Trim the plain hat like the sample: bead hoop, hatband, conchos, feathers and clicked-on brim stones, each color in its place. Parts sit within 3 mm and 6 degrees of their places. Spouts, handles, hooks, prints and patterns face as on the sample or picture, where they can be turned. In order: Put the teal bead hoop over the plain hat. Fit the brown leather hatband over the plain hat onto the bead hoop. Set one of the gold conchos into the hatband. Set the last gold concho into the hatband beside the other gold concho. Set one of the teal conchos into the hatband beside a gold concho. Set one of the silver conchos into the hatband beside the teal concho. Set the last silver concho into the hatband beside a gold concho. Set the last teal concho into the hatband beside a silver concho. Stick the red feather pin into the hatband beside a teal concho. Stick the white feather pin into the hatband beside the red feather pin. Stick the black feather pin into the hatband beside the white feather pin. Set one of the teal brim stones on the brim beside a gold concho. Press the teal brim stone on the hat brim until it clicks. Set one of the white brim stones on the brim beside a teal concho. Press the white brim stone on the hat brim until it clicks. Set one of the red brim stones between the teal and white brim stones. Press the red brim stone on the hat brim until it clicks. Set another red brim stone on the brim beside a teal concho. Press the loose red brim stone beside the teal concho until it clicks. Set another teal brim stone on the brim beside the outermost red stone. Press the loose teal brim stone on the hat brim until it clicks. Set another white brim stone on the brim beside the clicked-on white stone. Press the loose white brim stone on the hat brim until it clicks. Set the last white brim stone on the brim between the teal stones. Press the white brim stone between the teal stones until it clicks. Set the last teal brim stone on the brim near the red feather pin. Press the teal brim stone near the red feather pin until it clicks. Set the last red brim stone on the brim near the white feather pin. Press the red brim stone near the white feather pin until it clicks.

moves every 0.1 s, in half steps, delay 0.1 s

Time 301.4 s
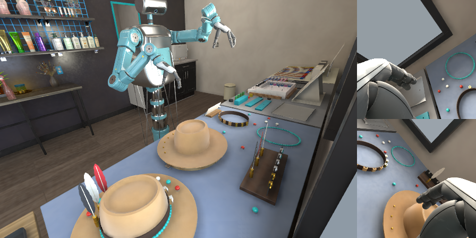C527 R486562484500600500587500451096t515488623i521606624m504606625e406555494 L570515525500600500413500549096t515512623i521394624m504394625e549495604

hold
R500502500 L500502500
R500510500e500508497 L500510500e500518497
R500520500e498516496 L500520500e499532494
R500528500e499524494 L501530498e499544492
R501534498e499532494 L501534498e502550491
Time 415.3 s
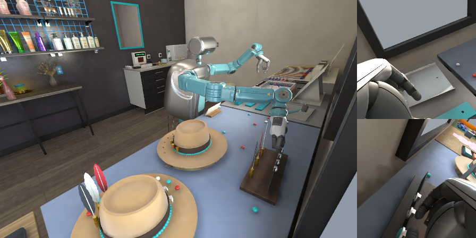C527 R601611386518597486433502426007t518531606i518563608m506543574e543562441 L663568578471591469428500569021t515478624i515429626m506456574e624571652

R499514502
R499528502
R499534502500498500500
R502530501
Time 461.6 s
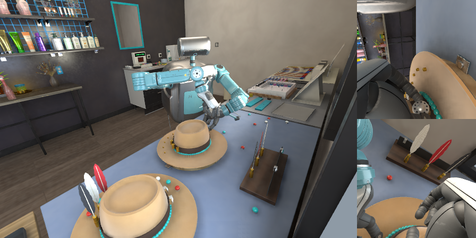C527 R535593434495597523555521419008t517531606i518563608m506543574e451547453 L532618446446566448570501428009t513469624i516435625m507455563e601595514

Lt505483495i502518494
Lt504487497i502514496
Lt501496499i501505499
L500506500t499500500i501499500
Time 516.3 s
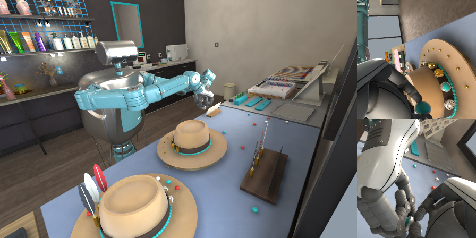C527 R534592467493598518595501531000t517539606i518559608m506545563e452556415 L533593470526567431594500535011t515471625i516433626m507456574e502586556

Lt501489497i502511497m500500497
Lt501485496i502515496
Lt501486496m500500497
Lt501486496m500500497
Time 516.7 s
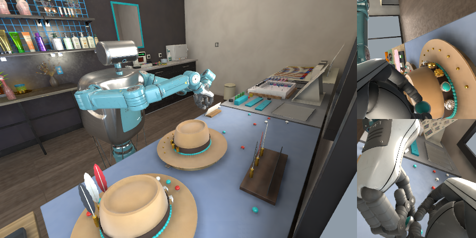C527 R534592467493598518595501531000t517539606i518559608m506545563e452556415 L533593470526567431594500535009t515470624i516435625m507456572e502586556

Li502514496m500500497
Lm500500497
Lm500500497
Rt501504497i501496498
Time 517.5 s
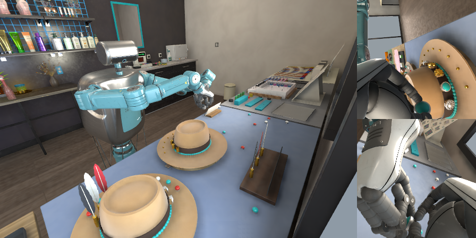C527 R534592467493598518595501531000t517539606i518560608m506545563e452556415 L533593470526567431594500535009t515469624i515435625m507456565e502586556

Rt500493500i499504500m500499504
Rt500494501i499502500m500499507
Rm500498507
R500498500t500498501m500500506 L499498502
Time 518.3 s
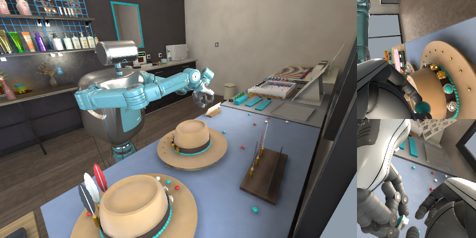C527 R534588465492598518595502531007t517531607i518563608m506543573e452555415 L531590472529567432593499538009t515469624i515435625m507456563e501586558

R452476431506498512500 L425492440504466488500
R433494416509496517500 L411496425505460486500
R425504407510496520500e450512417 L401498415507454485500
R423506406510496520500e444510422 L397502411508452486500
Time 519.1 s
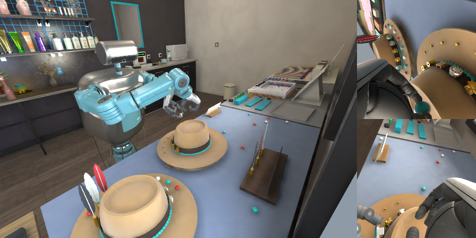C527 R506585432469591529591519536007t517531607i518563608m506543574e435557388 L495593441573562472552476582009t515469624i515435625m507456563e500585536

R463502457504498511500 L443572449508470493500
R477502470502498507500 L459568464505480496500e465514443
R490502487 L475556476504488498500t500486496m500499499e484498468
L487538485501492498500e496486482
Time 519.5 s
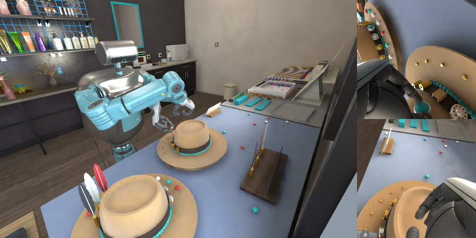C527 R498585423463588532589524538007t517531607i518563608m506543574e428559383 L484607432579560491533470589009t515469624i515435625m507456563e491588516

L495520494e502490494
Re500492500
R500500500
hold
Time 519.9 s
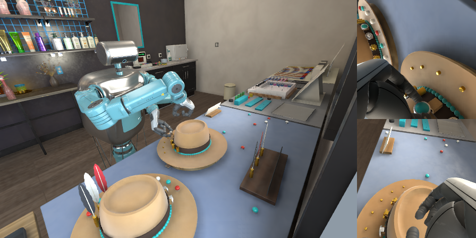C527 R498585423463588531589524538007t517531607i518563608m506543574e428559382 L483611431580559493531469590010t514469624i515435625m507455562e490586514

hold
L501504498498500499500
L504506498497500498500e505490504
L505508496497500498500e508484503
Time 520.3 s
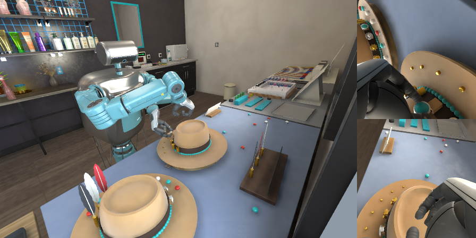C527 R498585423463588531589524538007t517531607i518563608m506543574e428558382 L483611430580559492531470590010t514469624i515435625m507455562e490586514

L506506495497500498500e508484503
L505506496e506486502
L507504498e506486502
Le506486502
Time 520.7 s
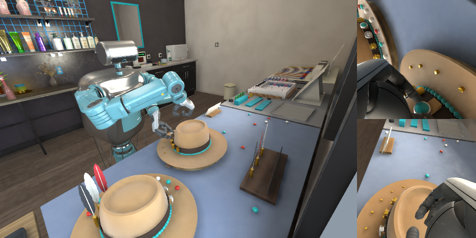C527 R498585423463588531589524538007t517531607i518563608m506543574e428558382 L484613430581558491530471591010t514469624i515435625m507455562e492583514

L503504500502500504500e504486501
L501504498501500506500e503490500
L500502497498500506500
L500506500487500508500
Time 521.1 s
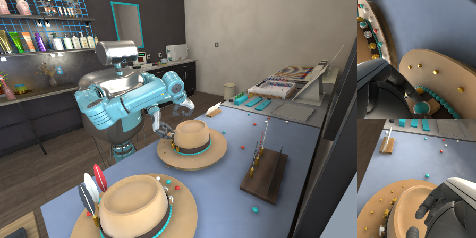C527 R498585423463588531589524538007t517531607i518563608m506543574e428558382 L484613429580560492531471591010t514469624i515435625m507455562e493580515

L502510504476500509500
L501508506480500507500
hold
hold
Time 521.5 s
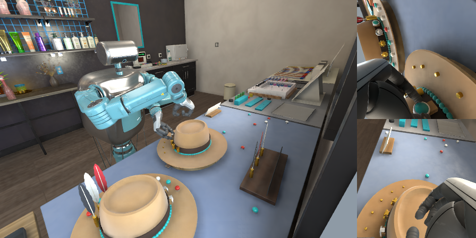C527 R498585423463588531589524538007t517531607i518563608m506543574e428558382 L484615430576562484532485593010t513469624i515435625m507455562e494584520

Lt503486496
Lt504485495i503515495
L500504500496502502500
L500506503489502504500
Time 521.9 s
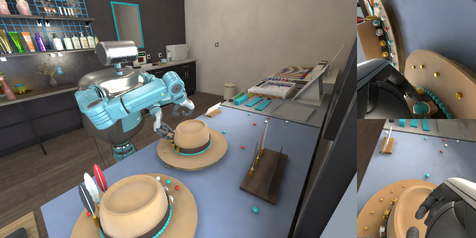C527 R498585423463588531589524538007t517531607i518563608m506543574e428558382 L484615430576562484532485593010t514470624i516435625m507455562e494585520

L501508508484502508500
L503508510481502508500
L502510507484500505500
L502510504489500504500
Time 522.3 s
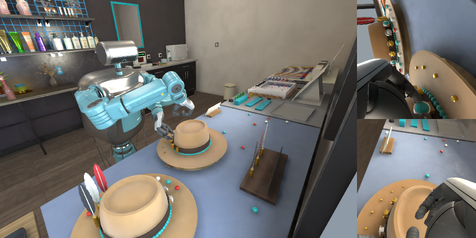C527 R498585423463588531589524538007t517531607i518563608m506543574e428558382 L484616431573564475534498594009t515469624i516435625m507455562e495589525

L502510501493500502500
L501510498494500501500
hold
L500506500499500502500
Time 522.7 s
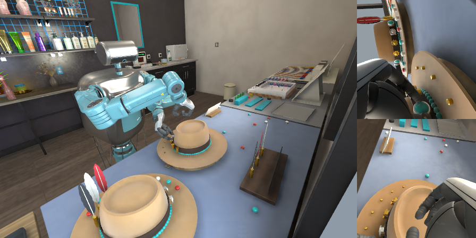C527 R498585423463588531589524538007t517531607i518563608m506543574e428558382 L484617430572563472534503594010t514470624i516435625m507455562e495592528

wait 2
Lt503488497i501511497
Lt501496499i500504499
Lt500501500i500499500
Li501499500
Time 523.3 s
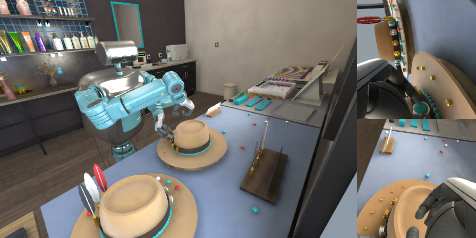C527 R498585423463588531589524538007t517531607i518563608m506543574e428558382 L484618430572564471534504594011t513470624i515434625m507455562e495593529

Lt501502500i501499500
Lt500502500i500498500
Lt500502500i500498500
hold
L500498500t501503500m500501505
L493492502m500502507
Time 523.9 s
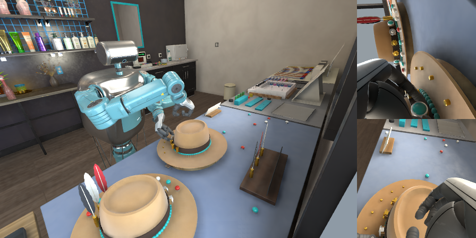C527 R498585423463588531589524538007t517531607i518563608m506543574e428558382 L484618430572564472534503594015t513473624i516431625m507455562e495593529

L486484505i499499500m499501508
L478476509t501502500m499500506
L472472511m500500505
L472476511m500500502
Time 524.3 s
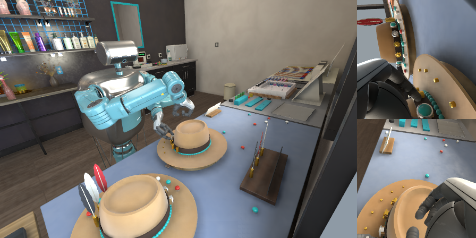C527 R498585423463588531589524538007t517531607i518563608m506543574e428558382 L482615432572564472534504594017t514476624i515430625m506457571e495592528

L480482507m500500502
L489490504
hold
hold
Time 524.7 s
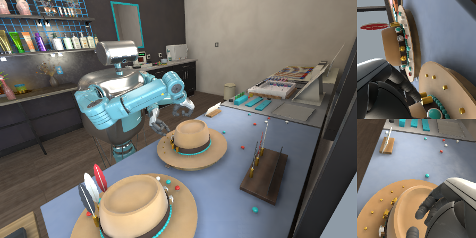C527 R498585423463588531589524538007t517531607i518563608m506543574e428558382 L477611433572564472534504594018t515477624i515430625m506457574e495591526

hold
Rt501499501i500501502
Rt501492509i498509511
Rt501480517i497525517
Rt501466515i498534512
Rt500469507i500527504
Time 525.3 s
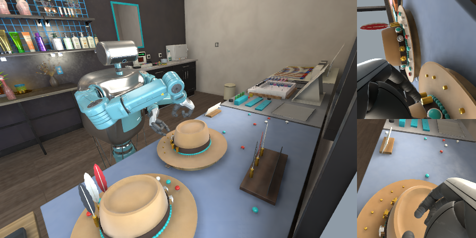C527 R498585423463588531589524538022t518522617i515575621m506543574e428558382 L477611433572564472534504594018t515477624i515430625m506457574e495591526

Rt497478500
Rt496489498i500507498
Ri500504499
hold
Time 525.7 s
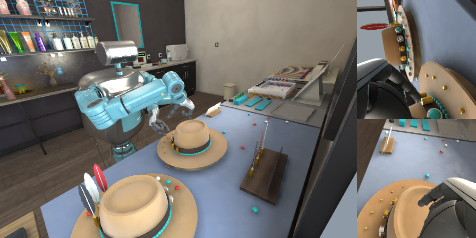C527 R498585423463588531589524538069t516489624i515603624m506543574e428558382 L477611433572564472534504594018t515477624i515430625m506457574e495591526

Rt500499500
hold
R501500498498498499500t500511502i500494502 L505498504502498501500
R504500495494494498500t500512502i500489502 L510492513504494505500
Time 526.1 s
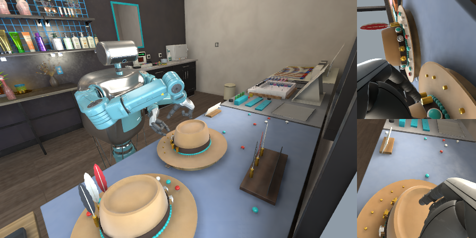C527 R498585423463588531589524538072t515487623i515606624m506543574e428558382 L477611433572564472534504594018t515477624i515430625m506457574e495591526

R507500490489486494500t500511501i500488502 L519484525504490511500e512484514
R512500487484480488500t500510500i500489500 L529476537504484518500
R516502479481474483500t500509499i500490499 L542466550506478525500
R517502475476468479500t500510499i500491499 L554460564507472533500
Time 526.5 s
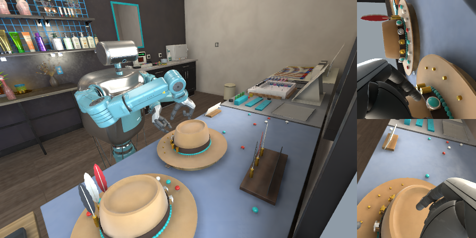C527 R500586421465591521587523544051t515502625i515592626m506543574e430557384 L481608439568570479527503596018t515477624i515430625m506457574e497588529

R518502473475464476500t500511500i500489500 L561454574507468538500
R519502472475462473500t500512500i500487500 L567450584504464541500
R517504471476464472500t500510500i500488500 L570448586503464542500
R517504471479464471500t500509500i500489500 L572448587500464543500e514474571
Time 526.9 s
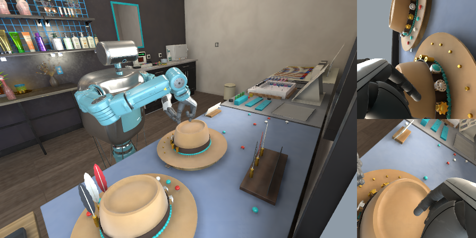C527 R504586414479598497577518562030t515515624i515577625m506543574e431556385 L493599455550587496503503600018t515477624i515430625m506457574e501584540

R519504469480464470500t500508500i500495500 L572450587497462543500e510476573
R517504471481464468500t500502500i500496500 L571450589494462541500
R515504471485468471500t500503500 L571450589491464541500
R512504474488474473500i500496499 L571452592489464542500
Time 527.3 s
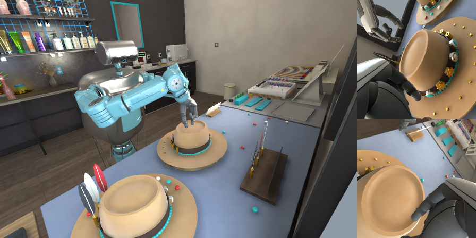C527 R509587407504598480561513578016t515524624i515568625m506543574e428558383 L507589474520598503476502597018t515477624i515430625m506457574e503580556

R510504480491480478500t501506499i501493499m500500498 L571452592485462539500
R507504485494486485500t500501500i500499500m499500500 L571454592482462537500
R504502491496492492500i500503500m500500501 L568456589481464535500
R502500497500496497500i499504501 L563458586480466533500
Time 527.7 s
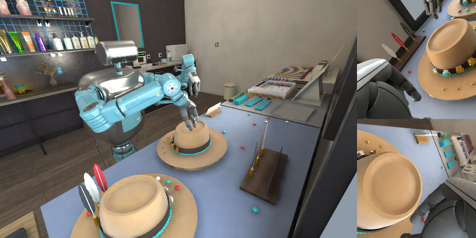C527 R512588403523594475550510586010t516528624i516563625m506543573e425561380 L522579493491599493450501586018t515477624i515430625m506457574e502578570

R500500500 L556462575481470525500
L544470561483476519500
L533478545486482515500
L523486533492488511500
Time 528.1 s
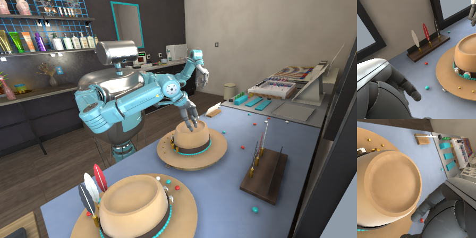C527 R512588402525594475549510587014t515526624i515567626m507543575e425561380 L533570508474593475432500573018t515477624i515430625m506457574e499576580

L514492518495492506500
hold
hold
hold
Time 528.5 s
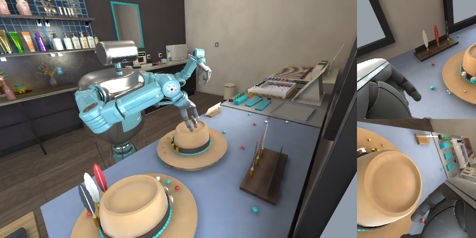C527 R512588402525594475549510587014t515526624i515567626m507543575e425561380 L536568513471591469427500569018t515477624i515430625m506457574e498575582

hold
B501501500
B508503500
B520506500
B533511500
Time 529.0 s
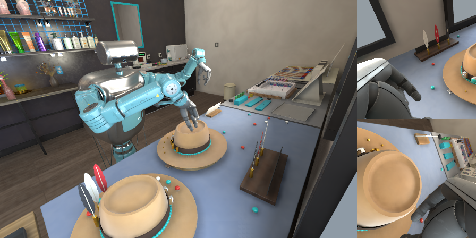C527 R513587402525594475549510587014t515526624i515567626m507543575e426561380 L537568513471591469427500569018t515477624i515430625m506457574e500575582

B544515500
B551517500
B555518500
B554518500
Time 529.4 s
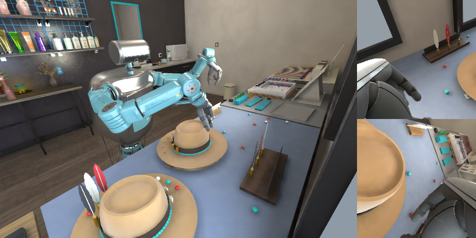C527 R532588401525594475549510587014t515526624i515567626m507543575e445561378 L556568511471591469427500569018t515477624i515430625m506457574e519575580

B550517500
B543514500
B532510500
B518506500
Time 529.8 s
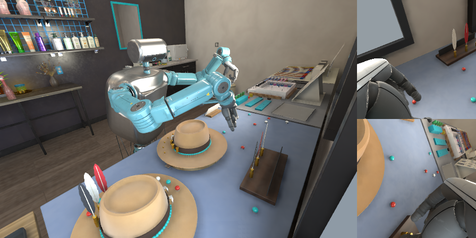C527 R556588398524594475549510587014t515526624i515567626m507543575e469561376 L581568509471591469427500569018t515477624i515430625m506457574e543575578

hold
hold
hold
hold
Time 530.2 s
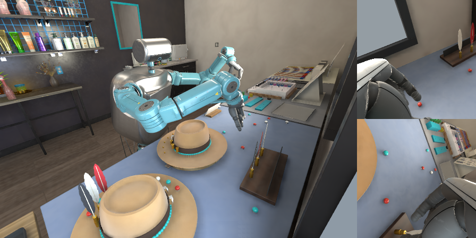C527 R561588398525594475549510587014t515526624i515567626m507543575e474561376 L585568508471591469428500569018t515477624i515430625m506457574e548575578

hold
hold
R501508496498496496500
R504518491497492490500
